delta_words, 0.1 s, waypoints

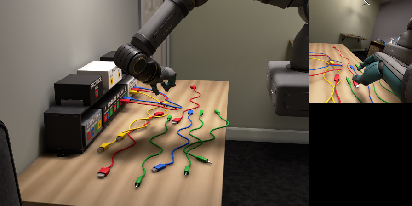R 19 298 1175, -6 80 60, 89 -23 39, 9, tips 13 24 104, 13 54 105, 5 36 62. Base. Camera 1165, 0 28 96, 100 1 0

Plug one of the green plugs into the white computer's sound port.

R right 7 down 6 near 4 tipaway 4 cw 17 tipleft 9 open 1t500500500i500500500m500500500 B500500500
